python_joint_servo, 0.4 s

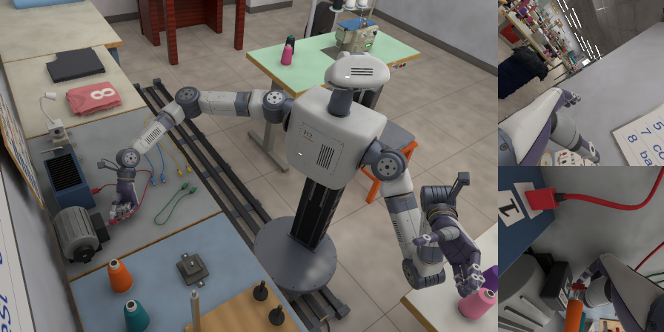R joints 70 65 -85 68 125 -40 135, 687 -439 848, 86 49 -12, -17 6 -98, 1, tips 13 36 125, 16 59 126, 7 45 63, -10 43 56, -22 41 51. L joints 30 44 30 143 23 -89 114, 448 433 1268, 96 -23 13, -24 -97 1, 96, tips 15 12 123, 21 -106 124, 4 -106 125, -13 -107 122, -28 -104 102. Torso joints 619. Base. Camera 984 300 1851, -58 -39 -71, -62 78 8
right.servo_j([1.216, 1.135, -1.485, 1.189, 2.189, -0.690, 2.356])
right.gripper.move(0.001)
right.move_thumb(0.013, 0.036, 0.125)
right.move_index(0.016, 0.059, 0.126)
right.move_middle(0.007, 0.045, 0.063)
right.move_ring(-0.010, 0.043, 0.056)
right.move_little(-0.022, 0.041, 0.051)
left.servo_j([0.530, 0.764, 0.524, 2.488, 0.405, -1.553, 1.987])
left.gripper.move(0.096)
left.move_thumb(0.015, 0.012, 0.123)
left.move_index(0.021, -0.106, 0.124)
left.move_middle(0.004, -0.106, 0.125)
left.move_ring(-0.013, -0.107, 0.122)
left.move_little(-0.028, -0.104, 0.102)
torso.move(0.619)
base.move(0.000, 0.000, 0.000)

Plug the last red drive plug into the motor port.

right.servo_j([1.197, 1.180, -1.488, 1.272, 2.172, -0.633, 2.370])
right.gripper.move(0.000)
right.move_thumb(0.015, 0.045, 0.122)
right.move_index(0.017, 0.048, 0.123)
right.move_middle(0.007, 0.045, 0.064)
right.move_little(-0.021, 0.041, 0.052)
